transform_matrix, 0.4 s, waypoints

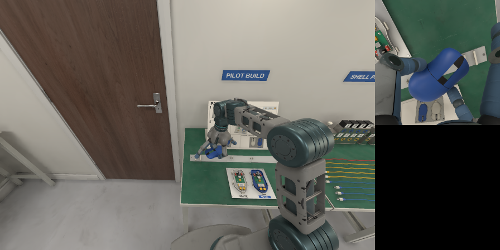R 482 -69 123, 1 0 -100, 97 24 1, 57, tips 0 -38 158, 112 0 148, 0 38 158, -117 0 144. Base. Camera 24 150 707, 76 -11 -64, -15 -99 0
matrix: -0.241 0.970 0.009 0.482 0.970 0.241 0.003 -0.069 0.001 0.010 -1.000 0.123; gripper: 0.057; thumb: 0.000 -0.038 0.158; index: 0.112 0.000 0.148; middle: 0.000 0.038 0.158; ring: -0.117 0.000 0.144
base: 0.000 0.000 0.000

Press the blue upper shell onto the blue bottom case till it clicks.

matrix: 0.558 0.830 -0.001 0.425 0.830 -0.558 0.002 -0.154 0.001 -0.002 -1.000 0.122; gripper: 0.043; thumb: 0.000 -0.034 0.157; middle: 0.000 0.032 0.157; ring: -0.117 0.000 0.145
